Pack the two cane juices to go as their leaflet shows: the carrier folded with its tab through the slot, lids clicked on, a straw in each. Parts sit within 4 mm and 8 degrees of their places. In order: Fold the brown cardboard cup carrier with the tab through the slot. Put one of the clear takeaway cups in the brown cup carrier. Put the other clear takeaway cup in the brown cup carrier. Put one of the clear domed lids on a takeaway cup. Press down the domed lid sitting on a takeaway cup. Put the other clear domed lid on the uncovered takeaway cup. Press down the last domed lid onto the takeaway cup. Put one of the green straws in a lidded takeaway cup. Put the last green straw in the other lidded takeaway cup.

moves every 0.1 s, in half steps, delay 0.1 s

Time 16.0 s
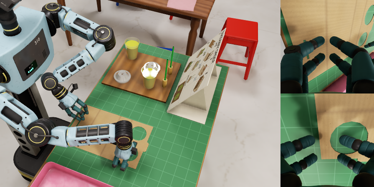C550 R492780386500600500538500592035t519474610i519526610m481525610r481475610e415727387 L441770437556580478574440469008t519512631i519488631m481488631r481512631e466705496

hold
R500514500 L495516495498498502500
R501526496500498500500 L492532490498496502500
R499538496500496500500 L492548490
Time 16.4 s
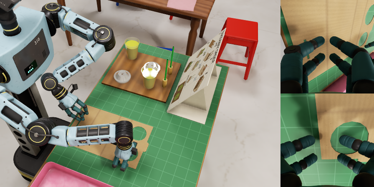C550 R492780385500600500538500592035t519474610i519526610m481525610r481475610e415727387 L441771436556580478574440470008t519512631i519488631m481488631r481512631e466705496

R498538498 L493550493
R498532500 L496542497
R498522502 L496530501
R498514502 L498516502
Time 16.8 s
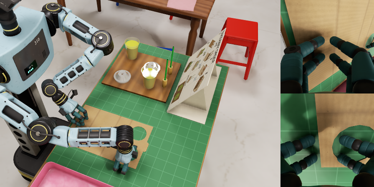C550 R492786385500600500536500593035t519475610i519525610m481525609r481475609e416727389 L440779435556580478575440471008t519512631i519488631m481488631r481512631e464710493

Ri500501501m500501501r500499501 Li500499501
Rt500499501 Li500497502
Rt500505500i500495500m500495500r500505500 Li500495503m500495502
Lm500494502
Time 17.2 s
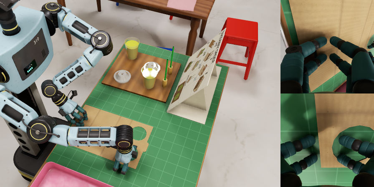C550 R492786385500600500536500593034t519475609i519525609m481525609r481475609e416727390 L439780435556580478575440471004t519512631i519492629m481492630r481512631e464711493

Li500493503m500493502
Rt500505500i500495500m500495500r500505500 Li500492503m500492503
Rt500505500i500495500m500496500r500505500 Lm500491503
Rm500496501 Li500491504m500491503
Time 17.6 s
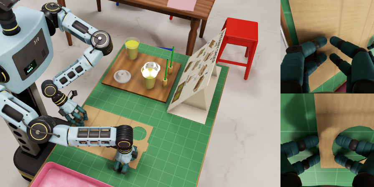C550 R492787385500600500536500593022t519481609i519519608m481519608r481481608e416727390 L439780435556580478575440471004t519512631i519492629m481492630r481512631e464711493

Rt500504501i500496501m500498501r500504501 Li500490504m500490503
Rt500504501i500501501m500501501r500504501 Li500489504m500489503
Rt500505500r500505500 Li500489504m500489504
Rt500505500r500505500 Li500488504m500489504
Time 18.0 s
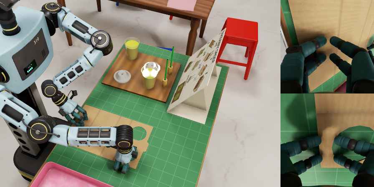C550 R492786385500600500536500593018t519484609i519518609m481519609r481484609e416727390 L439780435556580478575440471004t519512631i519491630m481491630r481512631e464711493

Rt500501500r500505500 Lm500488504
Rm500499500r500501500 Li500487504
Rt500502498i500495498m500496498r500503498 Lm500487504
Rt500504497i500493496m500493496r500506496 Li500486504
Rt500505497i500492496m500492496r500508496 Lm500486504
Li500485504
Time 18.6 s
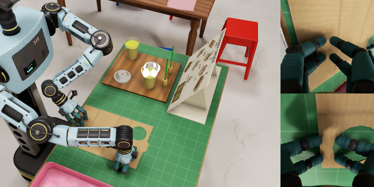C550 R492787385500600500536500593018t519485608i519519608m481520608r481485608e416727390 L439780435556580478574440471005t519512631i519491630m481490630r481512631e464710493

Lm500485504
Li500484504
Li500484505
Lm500485504
Li500483505m500484505
R498510502500500500500
R497506504498500498500
R497496504497500493500 Li500483504m500484504
R497486504496500491500 Li500482504
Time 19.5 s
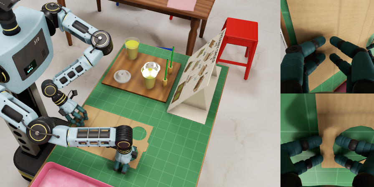C550 R492787385501600500536500593018t519485608i519519608m481520609r481485609e416727389 L440779435556580478574440471006t519512631i519489631m481489631r481512631e464710493

R497468504493500482500 Lm500483504
R493448505491500476500
R489428506487500465500
R482416509484500456500 Li500482504m500483504
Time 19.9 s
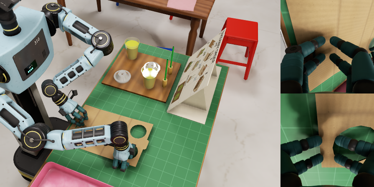C550 R492781385511599495536500593018t519485609i519519609m481520609r481485609e411731384 L440779435556580478574440471007t519512631i519489631m481489631r481512631e464710493

R475408511481500449500
R469404514480500447500e420528452 Li500481504
R460406519478500445500 Lm500483504
R455408520478500445500
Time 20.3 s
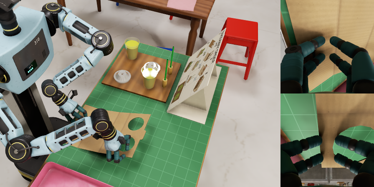C550 R489766386539591485537500593018t519485609i519519609m481520609r481485609e398736375 L440779435556580478574440471007t519512631i519489631m481488631r481512631e464710493

R449414522478500447500 Lm500483504
R446420524480500449500
R449432522482500456500 Lm500482504
R459448520487500465500
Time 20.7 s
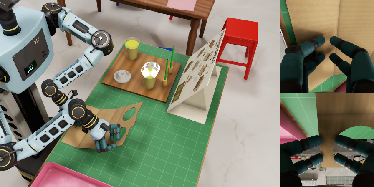C550 R482751388564572474537500593018t519485609i519519609m481520609r481485609e385738368 L440779435556580478574440471007t519512631i519489631m481488631r481512631e464710493

R471466515493498476500t500503499i500496498m500496498r500504498 Li500481504
Rt500501500i500501500m500499500r500499500
R493494505499500496500t500498500i500502500m500502500r500498500
R499498504t500495500i500505500m500505500r500495500
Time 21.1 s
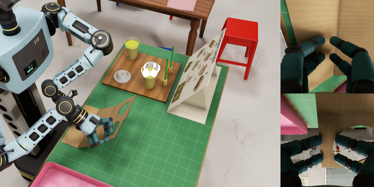C550 R477746390574561472536500593018t519485610i519520609m481520609r481485609e378739366 L440779435556580478574440471007t519512631i519489631m481488631r481512631e464710493

Rt500490500i500506501m500506501r500490500 Li500480504
Rt500492500i500504500m500503500r500492500
hold
hold
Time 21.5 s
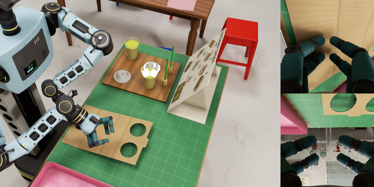C550 R477745391573562471537500593032t519477609i519524610m481524610r481477610e379739366 L440779435556580478574440471007t519512631i519488631m481488631r481512631e464710493

Li500480505
hold
hold
Lm500482504
hold
R500500500
Li500479504m500481504
hold
R500500500
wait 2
R504514499509496508500t500499501i500501501m500502501r500499501
R509532496521490518500
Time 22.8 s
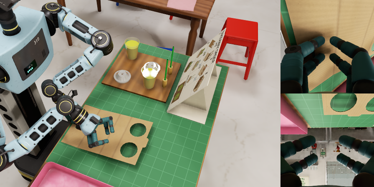C550 R478746390573562471537500593034t519475609i519525609m481524609r481475610e379739366 L440779435556580478574440471007t519512631i519488631m481488631r481512631e464710493

R516556491540484532500 L498512502
R523574488555478541500
R525586487566476548500
R527590487570474549500
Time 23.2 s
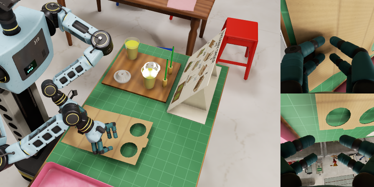C550 R480756389562578493530485594036t519474610i519526610m481526610r481475610e379739366 L440779435556580478574440471007t519512631i519488631m481488631r481512631e464710493

R527588487570474547500 L498510502500498502500i500478505
R527588489567474542500
R522582492553480531500
R517572497537486520500 Lm500481505
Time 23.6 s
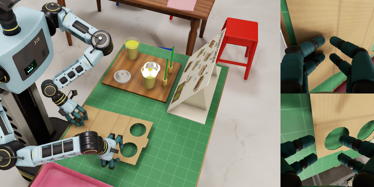C550 R484771388537587533524456587036t519474610i519526610m481526610r481475610e387738369 L440779435556580478575440472007t519512631i519488631m481488631r481512631e464710493

R512556502518494510500
R508540510
R510522520502500500500
R511506529501500496500t500504499i500496499m500496499r500503499
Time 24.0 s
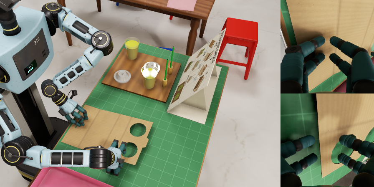C550 R487780389530584545524447582036t519474610i519526610m481526610r481475610e394738374 L440779435556580478575440472007t519512631i519488631m481488631r481512631e464710493

R507490528506498489500 Lm500481504
R502478521512496482500 L500512502
R496470507519494475500t500506499i500494499m500494499r500506499
R492466500522494472500 Li500477504
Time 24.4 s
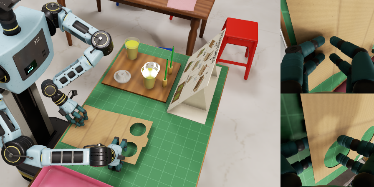C550 R488779392533581548520444580029t519478609i519523609m481523610r481477610e394740375 L440779435556580478575440472007t519512631i519488631m481488631r481512631e464710493

R491466496523492468500t500505500i500495500m500495500r500505500
R489468496523492468500t500505500i500495500m500495500r500505500
R489470496523490468500t500505500i500495500m500495500r500505500
R489472496525488468500t500505500i500495500m500495500r500505500
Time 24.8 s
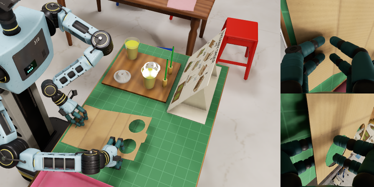C550 R487773393545566560505431572015t519485609i519516609m481516609r481483609e388743374 L440779435556580478575440472007t519512631i519488631m481488631r481512631e464710493

R488474498525488468500t500505500i500495500m500495500r500505500
R488474498523486468500t500505500i500495500m500495500r500505500
R488476498523486468500t500505500i500495500m500495500r500505500
R488476500521484467500t500505500i500495500m500495500r500505500
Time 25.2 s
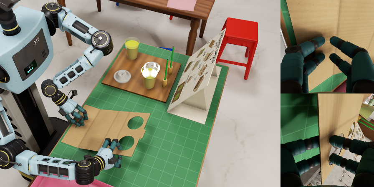C550 R485768392550549571486423562003t519491609i519510609m481510609r481489609e384745374 L440779435556580478575440472007t519512631i519488631m481488631r481512631e464710493

R488476500520484469500t500500499i500500499m500495500r500501500
R488476500520484469500t500502498i500497498m500498499r500502498
R490480500517486475500t500504496i500493494m500495495r500506494
R492486500514488480500t500507495i500490493m500492492r500510491 Li500476504
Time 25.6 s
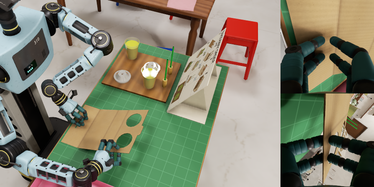C550 R483764392550531581467420551000t519493609i519509609m481507610r481491610e384747376 L440779435556580478575440472007t519512631i519488631m481488631r481512631e464710493

R494490499i500490493r500510492 L500512502502500500500
hold
R498498498500500498500
Ri500492494
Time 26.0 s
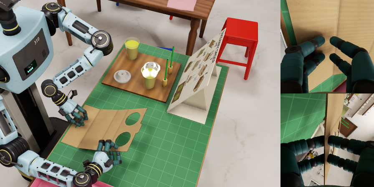C550 R482762393549523584460420545000t519494608i519508608m481506608r481493608e386747377 L440779435556580478574440472007t519512631i519488631m481488631r481512631e464710493

Lm500481503
hold
R494492499499500496500
R485478501497498485500
R472458509492494468500
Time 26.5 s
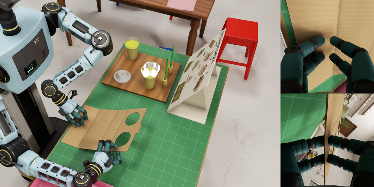C550 R482762393549522584459421545000t519494608i519508608m481506608r481493608e385747377 L440779435556580478574440472008t519512631i519488631m481488631r481512631e464710493

R454436515490492449500 Lm500482504
R438424524485488434500e443530511
R425420528484484426500e444532517
R421430529483480423500
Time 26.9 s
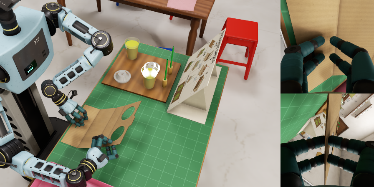C550 R476753395550515585440435547000t519494608i519507608m481506608r481493608e378751378 L440779435556580478575440472008t519512631i519488631m481487631r481512631e464710493

R425442528482478427500
R434458526483478431500 Lm500482505
R445472522484478438500
R454486517483478442500 Lm500483505
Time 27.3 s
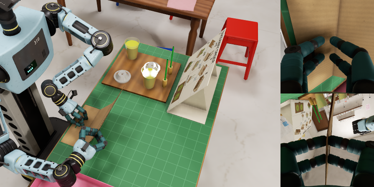C550 R464742399545504589415471544000t519494608i519507608m481506608r481493608e371754380 L440779435556580478575440472008t519512631i519488631m481487631r481512631e464710493

R463496513481478443500
R469504510475478440500
R474512507472478435500e519502506
R478518506467478430500e521500506
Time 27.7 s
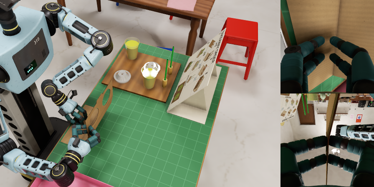C550 R458740402534501594406506534000t519495608i519508608m481506608r481493608e371755382 L439779435556580478574440472008t519512631i519488631m481488631r481512631e464710493

R483524505463478428500e518498500
R487530504459478427500i500491492r500507495e510486482
R491536502457478428500e507482475
R496542499452478431500e504476468
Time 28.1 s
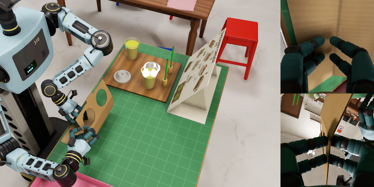C550 R454744403524507597414548518000t519495607i519508609m481506608r481493608e373755382 L439779435556580478574440472008t519512631i519488631m481488631r481512631e464710493

R503550496450478435500e504476468
R509556494447480437500e505478473
R514564491445482440500t500503498i500490491m500492493e503486482
R518568491441486439500 Li500477505
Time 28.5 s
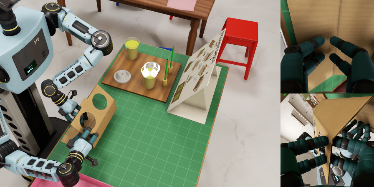C550 R454752403519524595438578492000t519495607i519509609m481507608r481493608e374752377 L439779435556580478574440472008t519512631i519488631m481488631r481512631e464710493

R518574491438488441500
R516574491441492446500 L499508504m500483504
R516570493447494451500 L499500504
R511558494457498461500 L494486509t500506500i500470503m500477503r500506500
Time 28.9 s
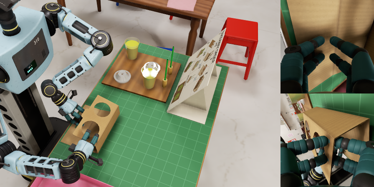C550 R458764401524546585468587462000t519494607i519509610m481508609r481493607e372751376 L439779435556580478574440472008t519512631i519488631m481487631r481512631e464710493

R507538495469500473500t500504499i500488489m500490490r500507496 L487468516502500502500i500470502m500476502
R502520498482500486500 L477456532503500507500i500472501
L474456550504500511500
R500508502 L475466562506500513500i500493499m500507498
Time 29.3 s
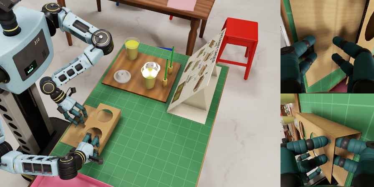C550 R460771400533556576485583446000t519494607i519510611m481508610r481493608e368752376 L438775436555581478575441471035t519517631i519466634m481468634r481517631e464709494

R500506502496500501500 L479484567505500515500i500502499m500515498
Ri500488487m500489488r500507497 L484500558506500513500i500518498m500516497
L490510541504498509500i500521498m500510498
L495512524503498505500i500518498m500505499
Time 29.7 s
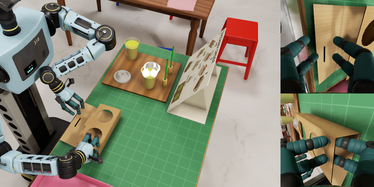C550 R460772400534557575486582445000t519494607i519509611m481509610r481493608e368752376 L434771446548585480580448469038t519518631i519464633m481477632r481518631e468708500

Rt500503500m500488488r500506498 L496508509
hold
hold
hold
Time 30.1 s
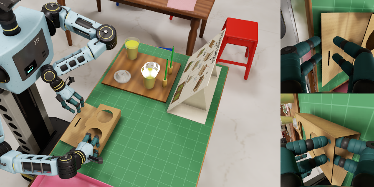C550 R460772400534557575486582444000t519493607i519509610m481509610r481492608e368752376 L433773449547587482581450469021t519518631i519481631m481482631r481518631e468709502

Li500501500
Rt500503501i500487486m500488487
L502500502
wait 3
Rt500503502m500488486r500505499 L500510502500502500500
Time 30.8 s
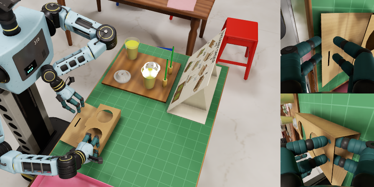C550 R460772400534557575486582444000t519493607i519509610m481509610r481492608e368752376 L433773449547587482581450469020t519518631i519482631m481482631r481518631e468709502

L500520500
L504530499500504500500
L509532496500504500500
Ri500487484m500487485 L513526494
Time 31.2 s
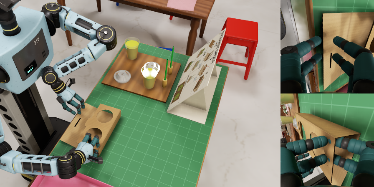C550 R460772400534557575486582445000t519493608i519509610m481509610r481492608e368752376 L434776449546587481581450468020t519518631i519482631m481482631r481518631e468710502

L515516495
hold
L506502499
hold
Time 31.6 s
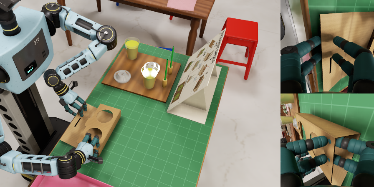C550 R460772400534557575486582445000t519493608i519509610m481509610r481492608e368752376 L436779448546587481580450467020t519518631i519482631m481482631r481518631e468710503

Lt500495500i500505500m500505500r500496500
hold
Rm500487484r500505500 Lt500495500i500505500m500505500r500496500
Lt500495500i500505500m500505500r500496500
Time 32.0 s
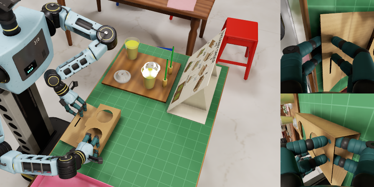C550 R460772400534557575486582445000t519493608i519509610m481509610r481492608e368752376 L436779448546587481580450467012t519514631i519486631m481485631r481515631e468710503

Lt500495500i500505500m500505500r500496500
Lt500500499i500501500m500501500r500496500
Lt500501499r500496500
Lt500497499i500503499m500503499r500499500
Lt500489496i500516493m500516493r500487494
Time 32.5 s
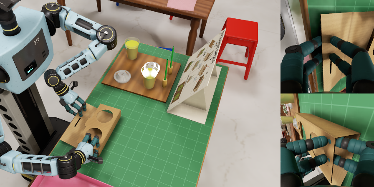C550 R460772400534557575486582445000t519493608i519509610m481509610r481492608e368752376 L436779448546587481580450467008t519512631i519487632m481487632r481512631e468710503

Lt500481492i500528485m500528485r500475486
Lt500477487i500534478m500533478r500468479
Li500531479m500531480
Li500529481m500528481
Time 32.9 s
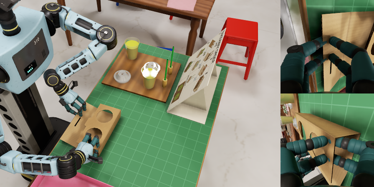C550 R460772400534557575486582445000t519493608i519509610m481509610r481492608e368752376 L436778448548586480579448468001t519510630i519493630m481492630r481510630e468710503

Li500528482m500528482
hold
hold
R497504504499500504500 L502496500506500511500
R497504504499500506500 L506488499509500518500
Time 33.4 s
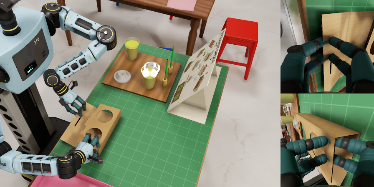C550 R460772400534556575486582445000t519493608i519509610m481509610r481492608e368752376 L436778448548585480579448468001t519510630i519493630m481493630r481510630e468710502

R497504504500500508500 L515474495514500531500
R495504503500500508500 L524466493520500545500
R495502505500500510500 L531464490523500558500
R495502505500500510500 L537466487526500566500
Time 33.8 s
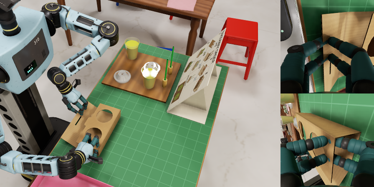C550 R459771400533556576484583446000t519493608i519509610m481509610r481492608e368752376 L439774447534593487586464465000t519508629i519493630m481493629r481508629e470708507

R495502505500500510500 L542470486527500571500
R497504504500500508500 L544476482525500568500
R497504504 L540482483522500555500t500481490i500528481r500472482
L533490486514500542500
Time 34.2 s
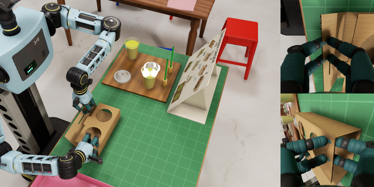C550 R459771400531556577481583447000t519493608i519509610m481509610r481492608e368752376 L444769444498600502593503462000t519506629i519493630m481493630r481507629e472707515

L522496492507500524500
hold
L504504499501500504500
L502504500
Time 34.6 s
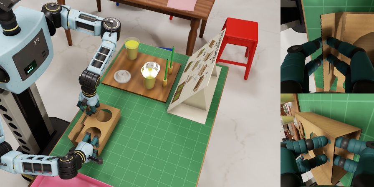C550 R459771400531556577481583447000t519493608i519509610m481509610r481492608e368752376 L447767443484599506591517462000t519506628i519493630m481493630r481506629e472708514

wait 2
L502504500
L504506499i500529480m500528481r500474483
R497504504 L509506498
L511506496
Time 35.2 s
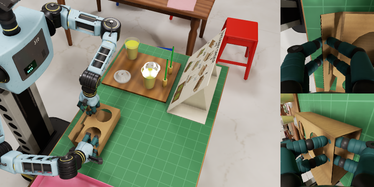C550 R459771400531556577481583447000t519493608i519509610m481509610r481492608e368752376 L448767443484598506591517462000t519506628i519493630m481493630r481506629e472708514

R497504504499500506500 L515506495
L518506493
L522506492
L522506492
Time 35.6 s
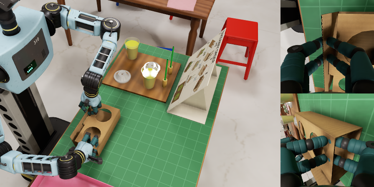C550 R458771401530556577480583447000t519493608i519509610m481509610r481492608e368752376 L450767442484598507591517462000t519505628i519493630m481493629r481506628e472708514

L522508492
L518508493t500484491r500476484
hold
hold
